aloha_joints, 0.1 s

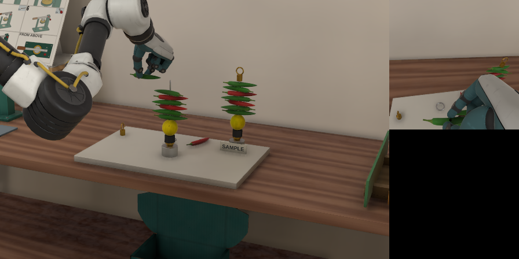R joints 13 46 113 39 -75 57, 517 -380 1042, 23 39 -89, 86 -51 0, 1, tips 16 34 124, 16 55 125, 7 45 62, -10 42 56, -22 42 51. Torso joints 401. Base. Camera -836 -1057 1380, 88 36 -30, 38 -92 2
[0.225, 0.795, 1.977, 0.675, -1.306, 0.992, 0.01, 0.016, 0.034, 0.124, 0.016, 0.055, 0.125, 0.007, 0.045, 0.062, -0.010, 0.042, 0.056, -0.022, 0.042, 0.051, 0.401, 0.000, 0.000, 0.000]

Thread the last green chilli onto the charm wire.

[0.320, 0.901, 1.829, 0.938, -1.250, 0.771, 0.00, 0.016, 0.045, 0.120, 0.018, 0.045, 0.121, 0.007, 0.045, 0.062, -0.010, 0.042, 0.056, -0.022, 0.041, 0.051, 0.401, 0.000, 0.000, 0.000]
